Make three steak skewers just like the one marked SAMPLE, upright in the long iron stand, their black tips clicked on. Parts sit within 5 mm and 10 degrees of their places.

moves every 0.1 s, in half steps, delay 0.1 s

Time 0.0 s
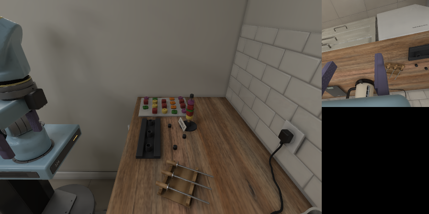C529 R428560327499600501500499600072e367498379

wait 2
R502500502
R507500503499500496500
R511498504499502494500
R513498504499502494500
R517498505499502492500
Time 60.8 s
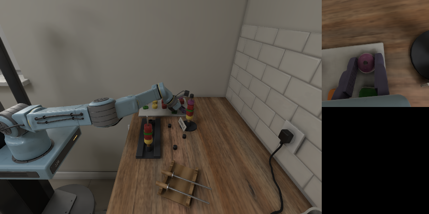C529 R537620447574567508511500401029e448579379

R500474500
R498456498
R497446492500500500504
R486452480
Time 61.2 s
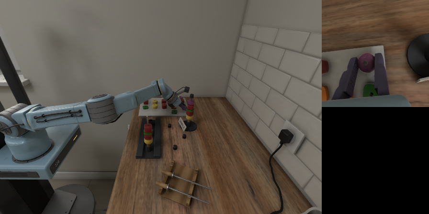C529 R537611446574567508510500401029e447573378

R474460466e486472458
R462460446500502500500e476464435
R453458431e468454424
R446454426500504502500e461454420
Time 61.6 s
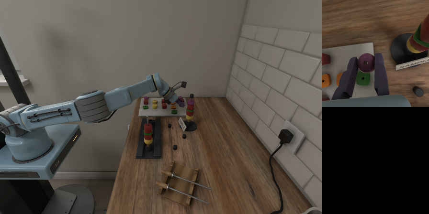C529 R530604437574566507510500400029e444568370

R446456424e456452423
R446454424500502500500e448448424
R445454422500504500500e442450427
R446454424e441456431
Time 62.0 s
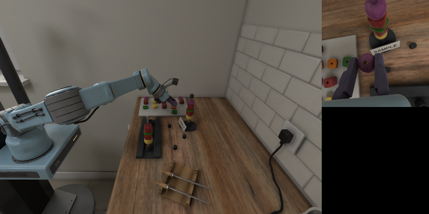C529 R517592419574567506507500400029e431554349

R444454425500504502500e437458434
R444456425e432460437
R445456422500502500500e428462440
R445460420500504500500e426468440
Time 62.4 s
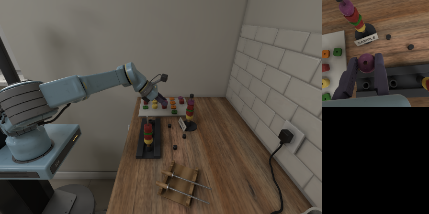C529 R504583402574567504506500400029e416546335

R443466419e422476441
R441474419500504500500e420484439
R440480417e418490442
R443488423e421498445
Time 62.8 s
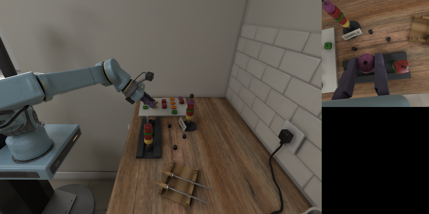C529 R491577385575567502503500400029e398542322

R451494432500502502500e431504454
R467498451500504502500e452504468
R478500469
R491502485
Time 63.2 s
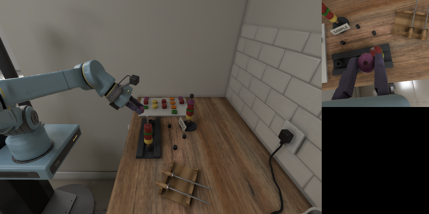C529 R483576374574567501501500400029e387542315

hold
hold
hold
R512500500
R524502500
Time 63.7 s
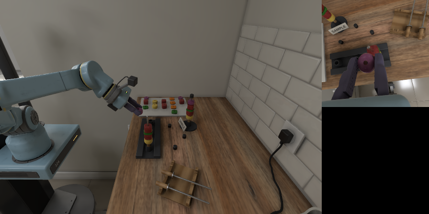C529 R483576373574567501501500400029e387542315

R535506500
R536506500e531518505
R524510500
R510516500
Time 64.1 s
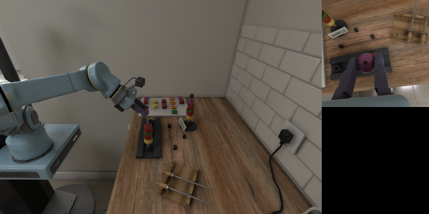C529 R490577373574567501501500400029e393545316

R502520500
R502528500
R500540500e508524490
R498544502e510528488
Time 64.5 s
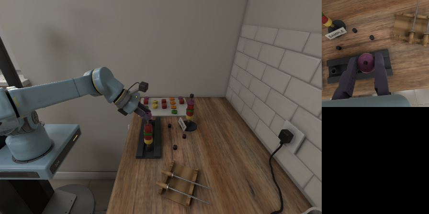C529 R491583373574567501501500400029e394549315

R500536500
R500524500
hold
R500502500
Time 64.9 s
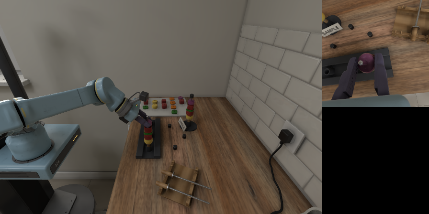C529 R491589373574567501501500400029e396552314

R500502500
hold
R500502500500500500513
hold
hold
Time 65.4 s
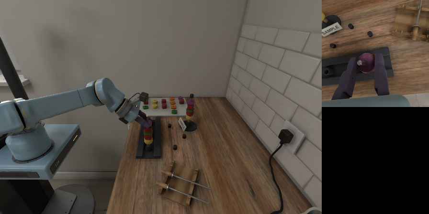C529 R491590373574567501501500400033e396552314

hold
R498498500
R489494496
R476490492
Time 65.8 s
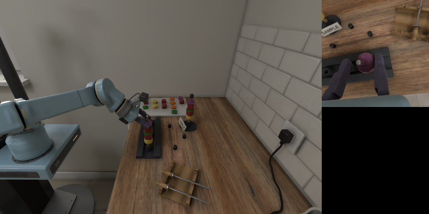C529 R490589373574567501501500400042e395551313

R459484495e466486490
R448480503500500500486e460478491
R456488518e474476501
R474502535e500480512
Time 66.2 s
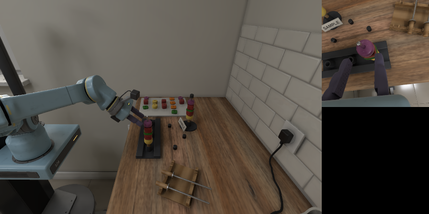C529 R481586373574567501501500400040e387547312

R490518559500498500500e529482527
R500530577e552486539
R512540589500498500500e574496550
R526544589500498500500e583506556
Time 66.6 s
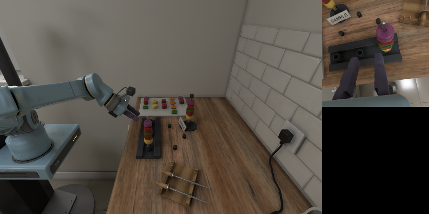C529 R479591387574567502502500400028e398544320

R543548582500498500500e590520557
R558550573500498500500e589536555
R570552561500496500500e585548552
R575552554e576556547
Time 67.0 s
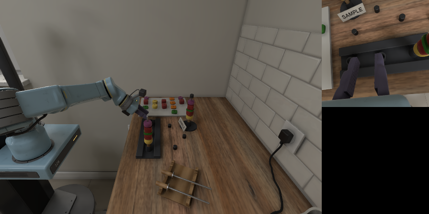C529 R490601404574567503504500400028e418551332

R573546546500498500500e567558543
R564540539500498500500
R547530526
R529518515500498500500
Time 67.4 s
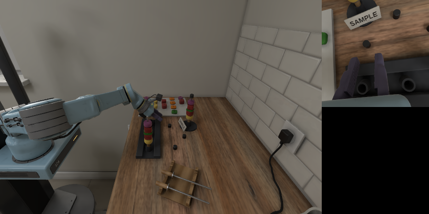C529 R505611414574567504505500400028e430561341

R513506506
hold
hold
hold
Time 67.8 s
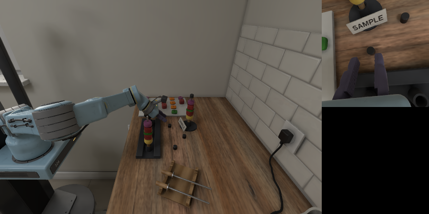C529 R507613415574567504506500400028e431562342

hold
R508506501
R516512501
R527522501e515530505
R531528503
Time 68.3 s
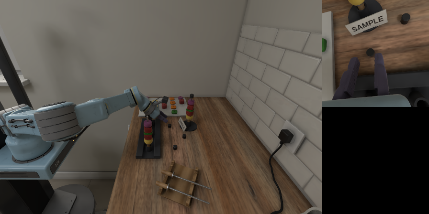C529 R510614415574567504506500400028e433566343

R525532506
R513530506
R503526506
R501520506
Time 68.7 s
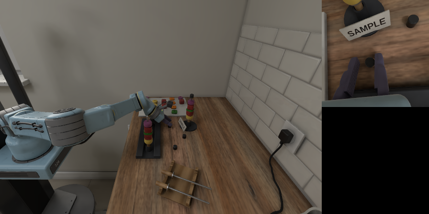C529 R514621416574567504506500400028e436571345

R499510504
hold
hold
R500500500500500500472
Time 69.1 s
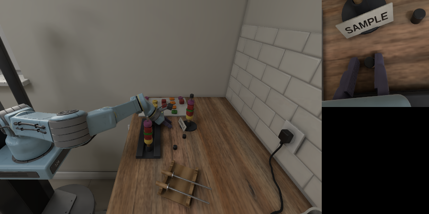C529 R514623417574567505506500400028e436572345

hold
hold
hold
hold
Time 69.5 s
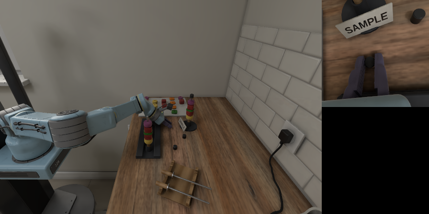C529 R514623417574567505506500400017e436572345

hold
R500488500e498498498
R500472500e496488499
R498454498e489470498
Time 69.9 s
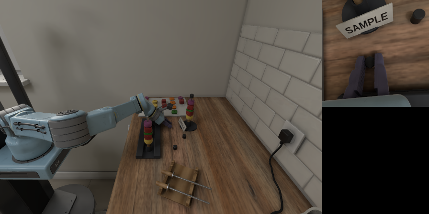C529 R514621417574567505506500400016e435571345

R491444496e483456497
R476446488e477458488
R458452481500502500500
R440450470
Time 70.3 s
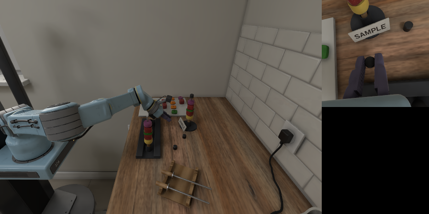C529 R511610415574567504506500400016e430561342

R429444464500502500500e442440460
R429442454e433442453
R435442445500502500500e426444452
R444440435e420452449
